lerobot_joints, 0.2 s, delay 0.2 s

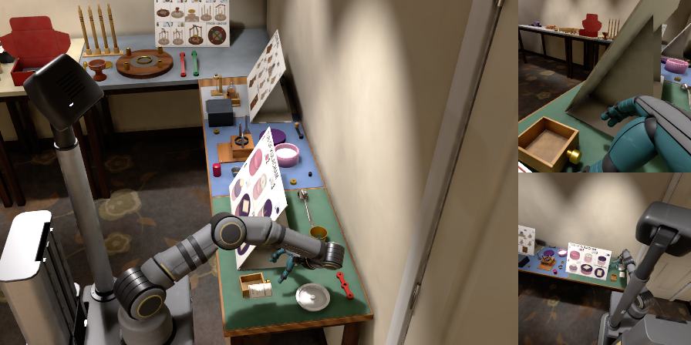R joints -29 67 -36 62 68 104 -93, 441 185 61, -62 -5 -79, -8 100 0, 72, tips 13 -3 104, 20 81 106, 5 82 105. Torso joints 487. Base. Camera 228 -866 1275, 12 78 -62, 99 -15 0
{"j1.pos": -29.0, "j2.pos": 66.5, "j3.pos": -35.7, "j4.pos": 62.5, "j5.pos": 67.8, "j6.pos": 103.6, "j7.pos": -92.9, "grip.pos": 89, "thumb_x.pos": 12.7, "thumb_y.pos": -2.7, "thumb_z.pos": 104.4, "index_x.pos": 19.9, "index_y.pos": 81.3, "index_z.pos": 105.7, "middle_x.pos": 5.2, "middle_y.pos": 81.6, "middle_z.pos": 105.4, "t1.pos": 487.0, "forward.pos": 0.0, "left.pos": 0.0, "turn_left.pos": 0.0}

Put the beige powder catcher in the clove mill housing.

{"j1.pos": -33.7, "j2.pos": 63.3, "j3.pos": -37.1, "j4.pos": 76.9, "j5.pos": 67.9, "j6.pos": 98.7, "j7.pos": -100.6, "grip.pos": 89, "thumb_x.pos": 12.9, "thumb_y.pos": -2.9, "thumb_z.pos": 104.4, "index_x.pos": 19.8, "index_y.pos": 81.4, "index_z.pos": 105.7, "middle_x.pos": 5.2, "middle_y.pos": 81.6, "middle_z.pos": 105.4, "t1.pos": 486.9, "forward.pos": 0.0, "left.pos": 0.0, "turn_left.pos": 0.0}
